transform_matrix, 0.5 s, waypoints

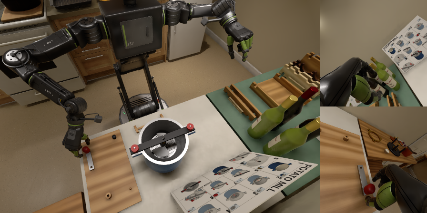R 470 -427 54, 1 0 -100, 77 -63 1, 28, tips 15 17 124, 15 76 125, 7 43 74, -10 40 66, -21 39 59. L 475 323 339, 45 11 -89, -89 3 -45, 31, tips 15 -15 124, 16 -78 126, 6 -43 74, -10 -40 66, -21 -39 60. Base. Camera 849 -214 759, -53 24 -81, 41 91 0
right matrix: 0.633 0.774 0.006 0.470 0.774 -0.633 -0.002 -0.427 0.002 0.006 -1.000 0.054; gripper: 0.028; thumb: 0.015 0.017 0.124; index: 0.015 0.076 0.125; middle: 0.007 0.043 0.074; ring: -0.010 0.040 0.066; little: -0.021 0.039 0.059
left matrix: 0.023 -0.893 0.449 0.475 -0.994 0.028 0.107 0.323 -0.108 -0.449 -0.887 0.339; gripper: 0.031; thumb: 0.015 -0.015 0.124; index: 0.016 -0.078 0.126; middle: 0.006 -0.043 0.074; ring: -0.010 -0.040 0.066; little: -0.021 -0.039 0.060
base: 0.000 0.000 0.000

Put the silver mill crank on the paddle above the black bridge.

right matrix: 0.633 0.774 0.008 0.470 0.774 -0.633 -0.001 -0.427 0.004 0.007 -1.000 0.034; gripper: 0.019; thumb: 0.015 0.023 0.124; index: 0.015 0.069 0.125; middle: 0.007 0.044 0.074; little: -0.021 0.039 0.060
left matrix: 0.010 -0.894 0.448 0.475 -0.994 0.042 0.104 0.322 -0.112 -0.446 -0.888 0.339; index: 0.016 -0.077 0.125; ring: -0.010 -0.041 0.065; little: -0.021 -0.039 0.059
